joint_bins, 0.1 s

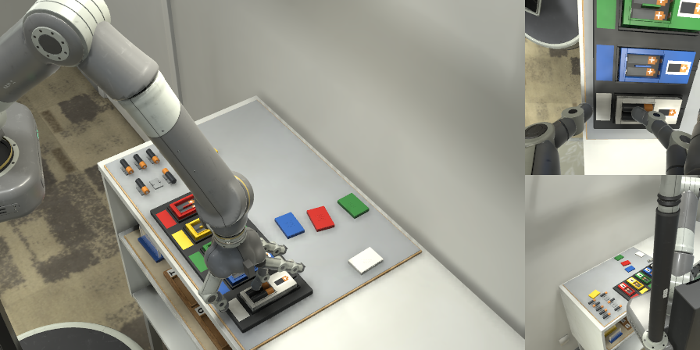R joints 40 42 7 111 -12 29 -56, 491 -278 63, 6 2 -100, 95 29 6, 57, tips 0 -42 176, 30 124 158, 0 39 177, -30 125 156. Torso joints 903. Base. Camera 299 -1163 1248, 19 70 -69, 96 -29 -2

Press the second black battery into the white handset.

128 124 128 129 128 131 127 96 128 128 128 128 128 128 128 128 128 128 128 128 128 128 128 128
